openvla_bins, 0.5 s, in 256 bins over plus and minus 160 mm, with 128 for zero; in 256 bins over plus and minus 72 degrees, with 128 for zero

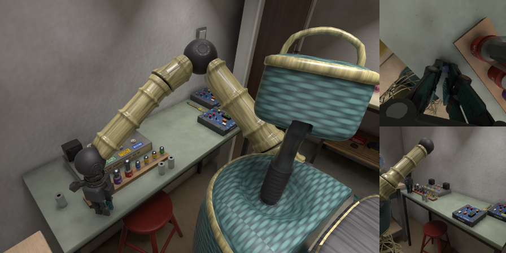R -306 291 798, -5 81 58, 17 -57 81, 13. Base. Camera 741, 5 -81 -59

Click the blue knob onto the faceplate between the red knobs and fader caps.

138 93 115 128 132 131 1 128 128 128
